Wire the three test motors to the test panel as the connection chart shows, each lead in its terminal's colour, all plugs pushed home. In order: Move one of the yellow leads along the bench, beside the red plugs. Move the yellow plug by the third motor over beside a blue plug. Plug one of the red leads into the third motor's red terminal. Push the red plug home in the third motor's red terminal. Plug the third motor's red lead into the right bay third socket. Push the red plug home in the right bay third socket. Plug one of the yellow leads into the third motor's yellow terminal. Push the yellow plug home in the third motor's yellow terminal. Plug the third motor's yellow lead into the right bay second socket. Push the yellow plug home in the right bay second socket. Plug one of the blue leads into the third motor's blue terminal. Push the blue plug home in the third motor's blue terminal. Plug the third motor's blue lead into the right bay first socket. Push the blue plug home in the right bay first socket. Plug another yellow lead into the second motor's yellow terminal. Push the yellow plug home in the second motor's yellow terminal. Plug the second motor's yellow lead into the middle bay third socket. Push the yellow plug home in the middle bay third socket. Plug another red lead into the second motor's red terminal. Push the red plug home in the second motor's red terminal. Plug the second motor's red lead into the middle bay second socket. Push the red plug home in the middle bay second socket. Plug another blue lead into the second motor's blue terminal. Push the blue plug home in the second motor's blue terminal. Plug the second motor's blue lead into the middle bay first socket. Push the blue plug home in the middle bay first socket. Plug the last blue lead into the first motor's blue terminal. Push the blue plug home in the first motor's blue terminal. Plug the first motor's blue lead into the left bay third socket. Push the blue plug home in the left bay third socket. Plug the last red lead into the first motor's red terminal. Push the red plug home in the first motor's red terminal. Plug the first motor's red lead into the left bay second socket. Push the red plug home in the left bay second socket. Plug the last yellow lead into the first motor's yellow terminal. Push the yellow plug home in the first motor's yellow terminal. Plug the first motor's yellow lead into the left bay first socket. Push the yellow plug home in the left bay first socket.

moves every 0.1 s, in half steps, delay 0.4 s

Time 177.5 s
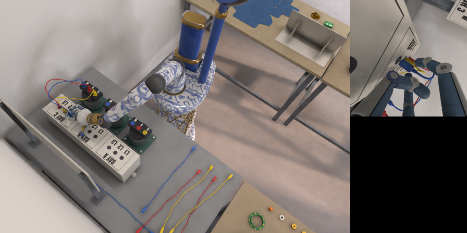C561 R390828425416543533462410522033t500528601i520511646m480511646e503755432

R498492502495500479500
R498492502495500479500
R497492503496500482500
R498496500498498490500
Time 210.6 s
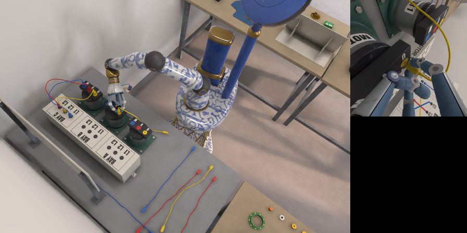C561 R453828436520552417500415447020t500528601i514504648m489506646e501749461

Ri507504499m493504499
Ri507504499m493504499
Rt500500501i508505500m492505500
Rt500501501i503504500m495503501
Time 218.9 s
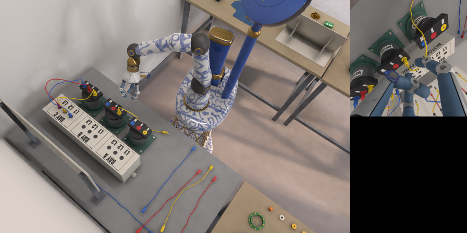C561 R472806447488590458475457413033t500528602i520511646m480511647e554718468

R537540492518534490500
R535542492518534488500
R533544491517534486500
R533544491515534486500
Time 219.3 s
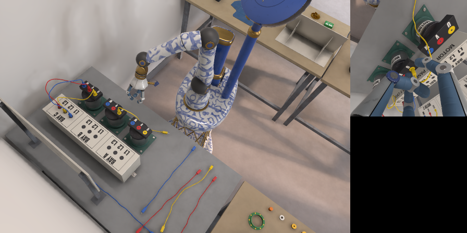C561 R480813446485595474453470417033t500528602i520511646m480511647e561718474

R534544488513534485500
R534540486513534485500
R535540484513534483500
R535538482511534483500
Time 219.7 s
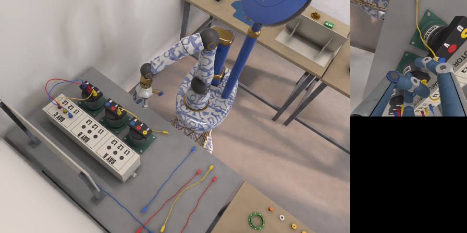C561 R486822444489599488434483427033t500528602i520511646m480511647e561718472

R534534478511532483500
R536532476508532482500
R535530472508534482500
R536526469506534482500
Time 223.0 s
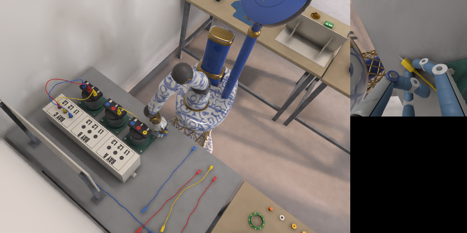C561 R519866424534594499406534503024t500528602i514508646m486508646e533733433

hold
hold
Rm504499499
hold
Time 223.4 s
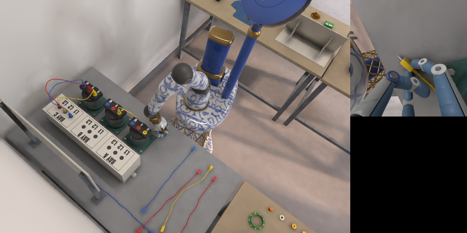C561 R520866424534594499406534503022t500528602i513507646m487507646e532734433

hold
Ri485492491m515492491
hold
Ri486494492m514494492
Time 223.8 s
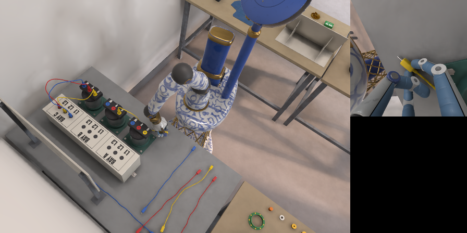C561 R520866424534594499406534503023t500528602i513507646m487507647e532734433

Ri486499494m514499494
Ri486501494
Rt500500498
hold
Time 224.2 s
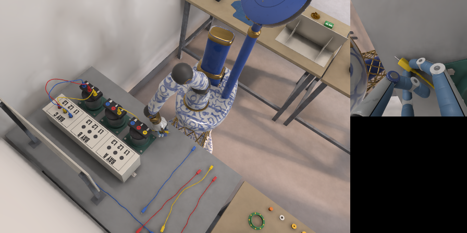C561 R520866424534594499406534503019t500528602i513502644m488502645e532734433

hold
hold
R496474501500502502500
R490446500499502506500
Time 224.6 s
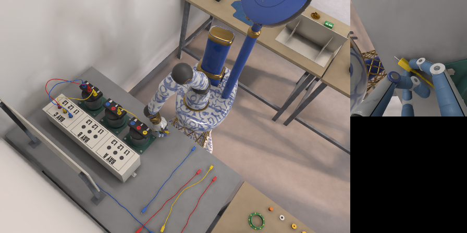C561 R520866424534594499406534503020t500528601i512502645m488503645e532734433

R480426504499504513500
R473416508502508516500
R464406512503512522500
R458402515504516526500
R457400518504516528500
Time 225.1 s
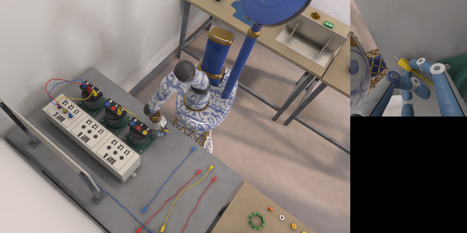C561 R518859424531595498405531503020t500528600i512503645m488503645e540728439

R454400516505516530500
R453398517507518529500
R453398517509518529500
R452398515509518529500
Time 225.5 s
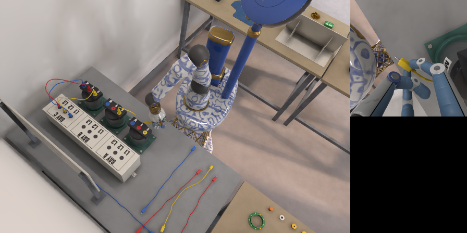C561 R511841426517598497402517511019t500528600i512503645m488503645e551721453

R454400514510518528500
R454400514510518528500
R454400514510518528500
R452400515512518528500
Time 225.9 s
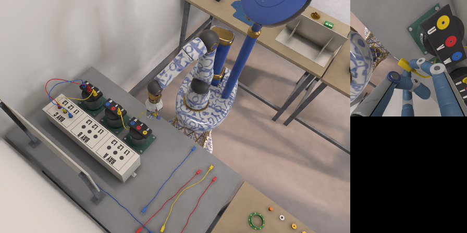C561 R501820430496600500403496524020t500528600i512503645m488503645e561718472

R447400512514518528500
R440406507514520528500
R433412505514522526500
R424420499515524523500
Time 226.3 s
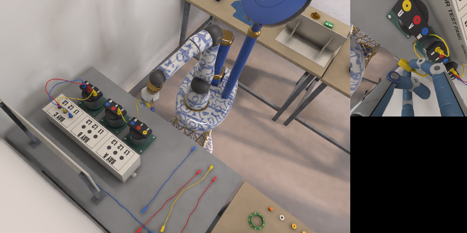C561 R491799434477597508410475535019t500528600i512503645m488503645e566718480

R414428493515528523500
R406440482515530521500
R399452478515530519500
R393468473516528517500
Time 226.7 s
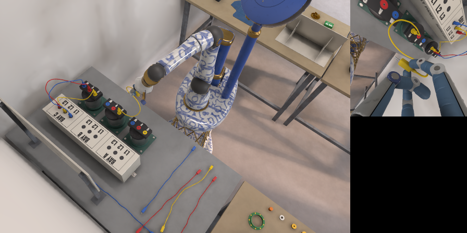C561 R477777436460589522424454545020t500528600i512503645m488503645e563718472

R391484469516526515500
R394506464516524517500
R397528462518518516500
R407554459520512518500
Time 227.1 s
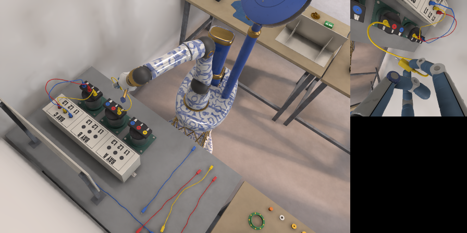C561 R459765434456581538439442554020t500528600i512503645m488503645e553720457

R419574459520504518500
R434588460520498516500
R445596463518494516500
R451602464518492515500
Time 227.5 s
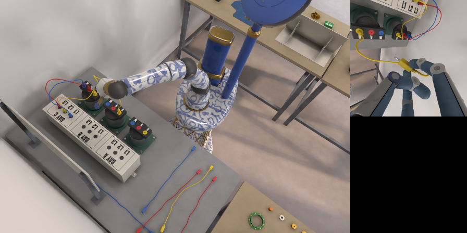C561 R438765428456572554455430556020t500528600i512503645m488503645e534732435

R455604465518490515500
R457606464516490515500
R458606466516490515500
R460604470516490515500
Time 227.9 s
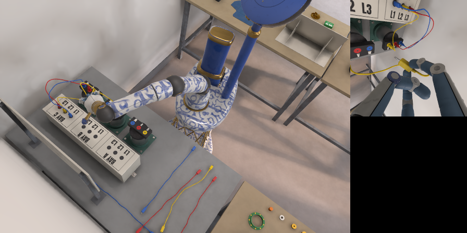C561 R422784419449557565465418545020t500528600i512503645m488503645e522749420

R466598475515490513500
R480582484513494511500
R492564492510496508500
R497536497505498505500
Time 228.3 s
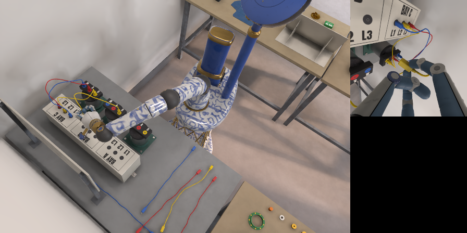C561 R414802413441545568471411534019t500528600i512502645m488503645e519761413

hold
hold
hold
hold
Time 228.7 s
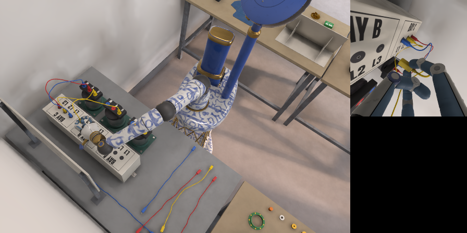C561 R409819410435533569478406524020t500528600i512502645m488503645e516775407

R504508501502494500500
R506516501502488500500
R508516500502488498500
R506514501502490498500
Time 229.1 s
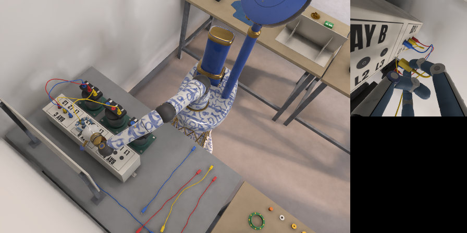C561 R409820410435532569478405524020t500528600i512502645m488503645e516776406

R502514500
R502516500
R500518500
R500518500
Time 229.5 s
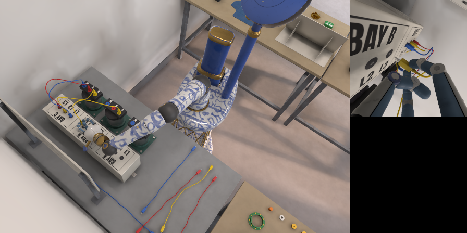C561 R410824410430532564476405520020t500528600i512502645m488503645e520773405

R500518500
R500518500
R500512500
R500504500
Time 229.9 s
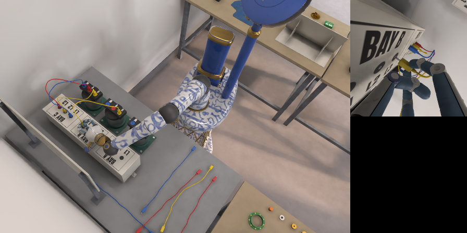C561 R410827410430532564476405520020t500528600i512503645m488503645e520774404

hold
hold
hold
Ri507504499m493504499
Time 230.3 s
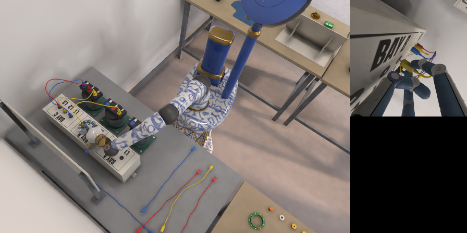C561 R410829409430531564476405520021t500528600i513506645m488506646e520776404

hold
Ri507504499m493504499
R500498500t500500501i508505500m492505500
Rt500500502i503503502m496502502
Ri501501502m499501502
Ri498500502
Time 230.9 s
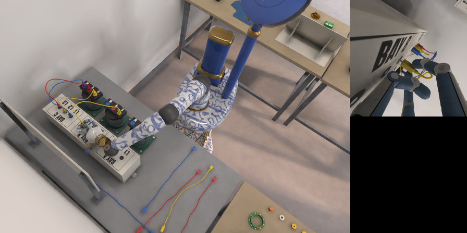C561 R410829409430532564476405520028t500528600i517508644m483509645e520776404

hold
hold
R500496502495500495500
R498492502490500490500m501500500
R498490502487500487500
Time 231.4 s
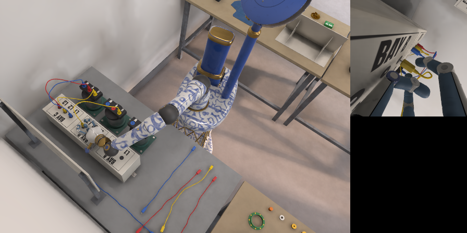C561 R410829409430532564476405520035t500528602i521512646m479512647e520776404

R498490500486500485500
R500492502486500485500
R500492502485500487500
R498490502485500487500
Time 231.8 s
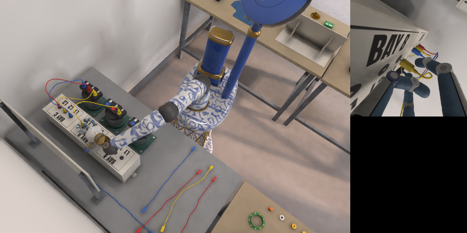C561 R410828410432539561470408526033t500528602i520511646m480512647e519772406

R498490500486500485500
R498492502487500487500
R498494502489500488500
hold
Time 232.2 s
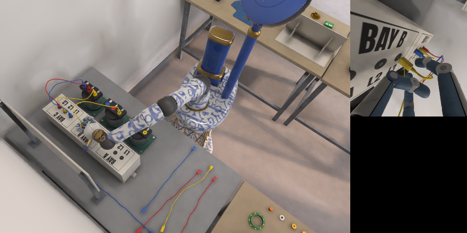C561 R410827410436552557461415535033t500528602i520511646m480512647e517766411

R498498500497500497500
hold
hold
Ri493496501m508495500
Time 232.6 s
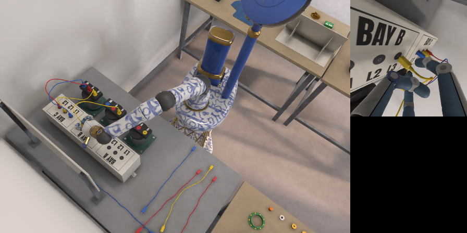C561 R410825410441561553455421541033t500528602i520511646m480512647e515763415

Ri485491492m514491493
Ri485491492m515491492
Ri486492491m514492491
Ri486493490m514493490
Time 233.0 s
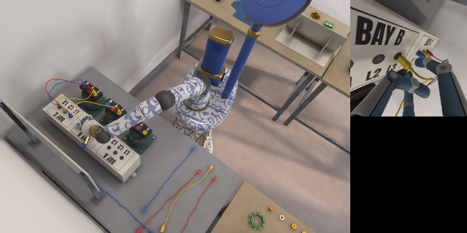C561 R410825410441562552454421541033t500528602i520511646m480512647e514763415

Rm515495490
hold
R502502500t500500498i485496491
Rt500500497m514497491
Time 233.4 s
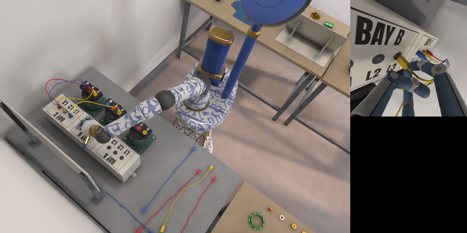C561 R410825410441562552454421541016t500528602i510504642m491503642e514763415

hold
hold
hold
R498508502
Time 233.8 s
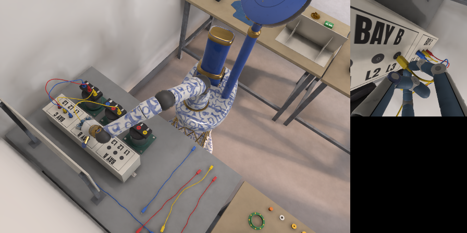C561 R410825410441561552454421541016t500528601i510503642m491502641e514763415

R495514505
R497524503
R500532500
R502532500t500500503
R500530502t500499500
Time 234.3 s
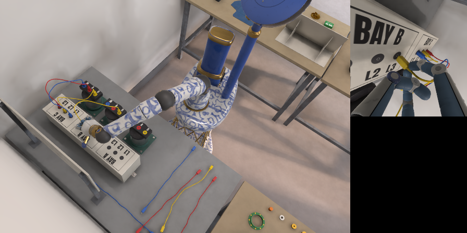C561 R409825410441561552454421541016t500528599i509504642m491503641e514763415

R500530500
R499526496
R496516499
R495504503
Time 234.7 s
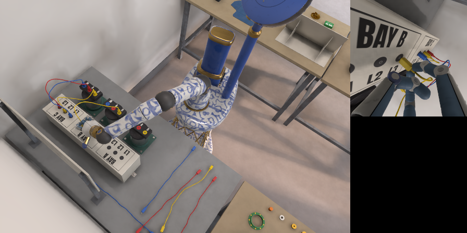C561 R410827410440561552455420541022t500528601i510511643m491510642e514764415

R493496506
R495492505
R497494505
Rt500501503
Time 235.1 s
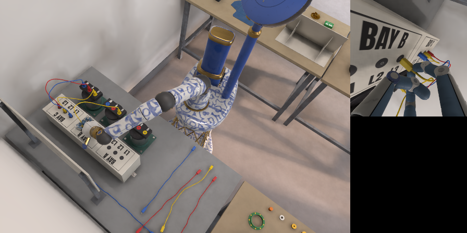C561 R409827410440561552455421541020t500527599i510510642m491509642e514764414

Rt500501502i485496491m514497492
R500502500t500500499m514498492
hold
R502506500
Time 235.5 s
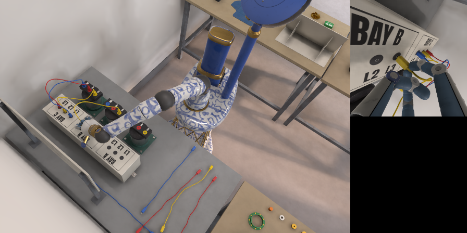C561 R409826410441561552454421541015t500527600i510503641m491503641e514763415

R502510500
R502522498
R502532498
R502534502
R501530504t500501502
R498528500t500501503
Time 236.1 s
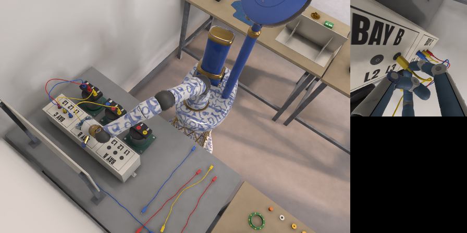C561 R409826410441561552454421541016t500527599i510505642m491504641e514763415

R497528495
R500528498t500500499
R503526503
R495526505
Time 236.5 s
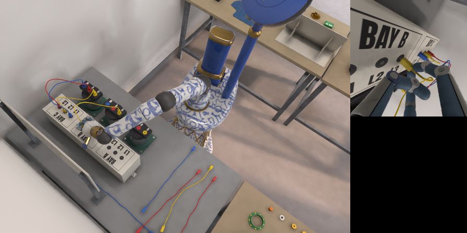C561 R410828410440560552455420541023t500527600i511513643m492512642e514764414

R489522505
R489512505
R491502506
R495494505
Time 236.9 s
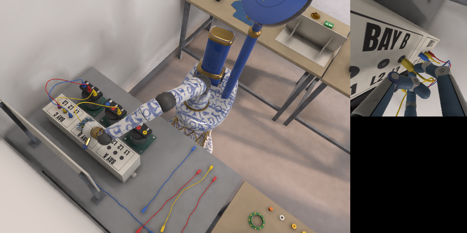C561 R410828409440560552455420540026t500528600i510515643m491514642e515765414

R497490505
R499494504t500500503
Rt500500502i485495491m514497492
Rt500500499i484497491m514499493
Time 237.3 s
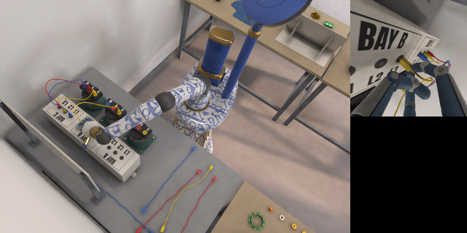C561 R409827410440561553455421541021t500528600i509510642m490509641e514765414

R500500500
Ri502502498m496503500
Ri507504499m493504499
hold
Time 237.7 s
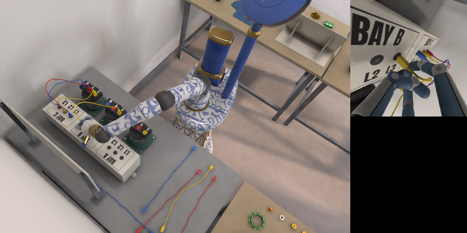C561 R409826410441562552454421541016t500528600i510504642m491503641e514763415

Rt500500501i507503499m493504499
Ri509505502m490506503
Rt500500502i505504504m495504504
Rt500500502i500502503m500501503
Ri498500503m502500503
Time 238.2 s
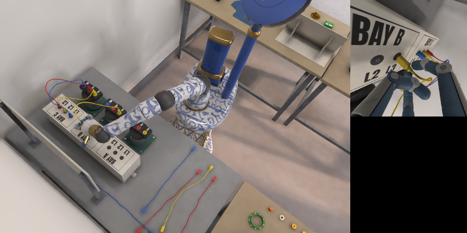C561 R409826410441562552454421541024t500528600i515507640m486507640e514763415

Ri499500503m501500503
Rm499501503
hold
hold
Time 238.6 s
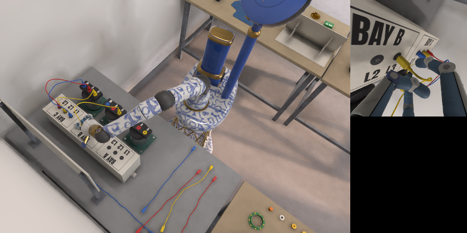C561 R409826410441562552454421541032t500528602i519511644m481510643e514763415

hold
R502500500500496500500
R503500497500492500500
R505500497500490500500
R505498497500492500500
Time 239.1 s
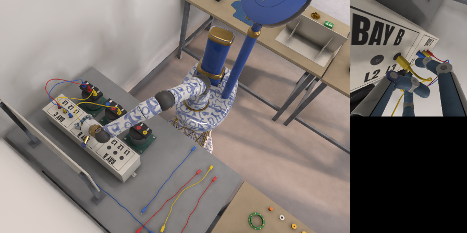C561 R409826410441562552454421541033t500528602i520511646m480511646e514763415

hold
R502500500500498500500
R500500500
Re495496507
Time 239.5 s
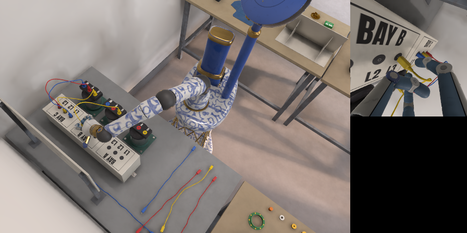C561 R410826410438562549452421538033t500528602i520511646m480511646e516760415

hold
hold
Ri493496501m508496501
Ri485492492m514492493
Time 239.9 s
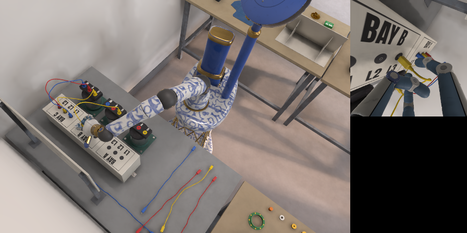C561 R410826410437561548451421538033t500528602i520511646m480511646e516760416

Ri485492492m515492492
Ri486492491m515492491
Ri486492490m514493490
Ri486493490
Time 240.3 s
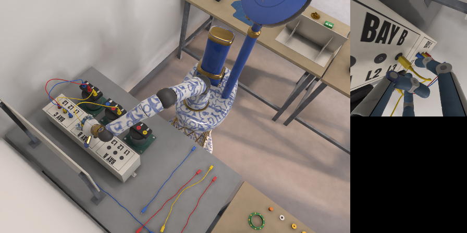C561 R410826410438562548451421538029t500528602i517510647m483510647e516759416

Ri486495490
Rt500500498
Rt500500497i486496491
hold
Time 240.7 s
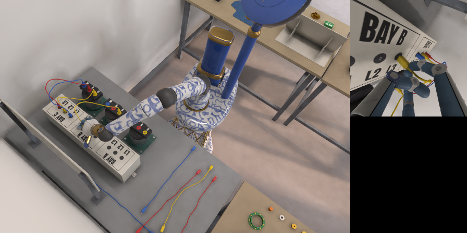C561 R410826410437561548452421538016t500528602i510503641m491503641e516759416

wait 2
R498506500
R497512503
R498522502
R500530500
R500530500
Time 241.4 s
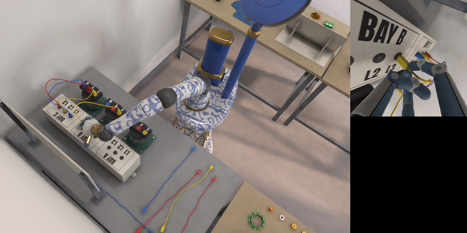C561 R410826410437561548452421538016t500528599i510503641m491503641e516759416

R500530502
R500528498
R499526496
R497516497
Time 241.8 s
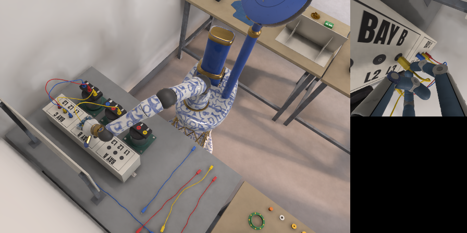C561 R409827410437561548452421538018t500528599i510507641m491507642e516760416

R495500503t500500501
R495492505
R497490505
R498492502
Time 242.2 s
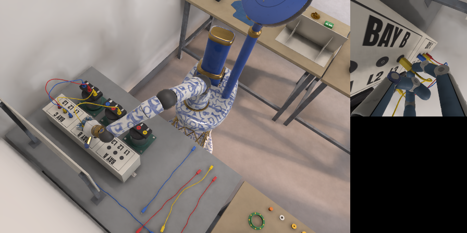C561 R410828410437560548452420537021t500528599i510510642m491510642e516761415

hold
Rt500500502
Rt500500499
Rm513498492
